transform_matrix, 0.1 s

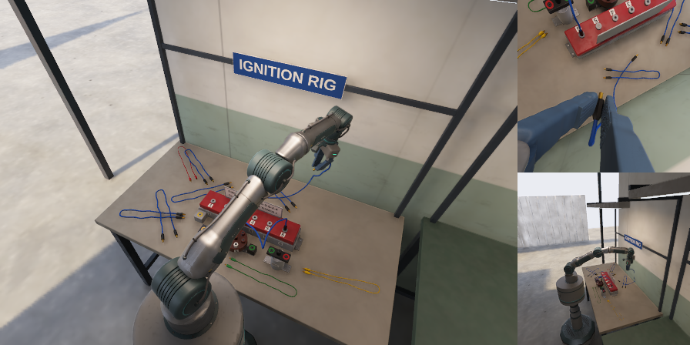R 613 -427 339, 4 16 -99, 90 42 11, 12. Base. Camera -274 -226 1179, 70 4 -71, 7 -100 2
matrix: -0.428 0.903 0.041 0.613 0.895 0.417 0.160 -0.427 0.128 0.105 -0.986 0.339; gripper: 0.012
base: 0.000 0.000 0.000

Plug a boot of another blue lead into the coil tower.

matrix: -0.418 0.908 0.024 0.589 0.906 0.415 0.085 -0.466 0.067 0.057 -0.996 0.371; gripper: 0.000
